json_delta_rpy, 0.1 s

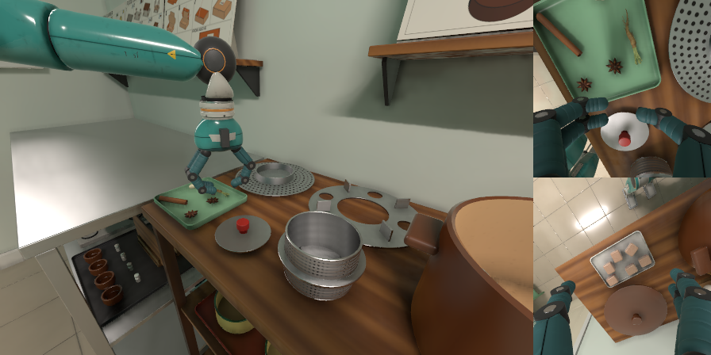R 369 -393 200, 0 0 -100, 43 90 0, 126, tips 0 -75 146, 12 74 147, -12 74 147. L 407 390 59, -2 0 -100, 93 -37 -2, 33, tips 0 26 130, 12 -25 131, -12 -25 131. Base. Head 42 25. Camera 177 62 269, 67 60 -42, 67 -74 0

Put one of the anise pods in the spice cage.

{"left": {"position": {"x": 0.5, "y": 12.0, "z": -2.5}, "rotation": {"roll": -0.1, "pitch": 0.0, "yaw": 1.0}}}
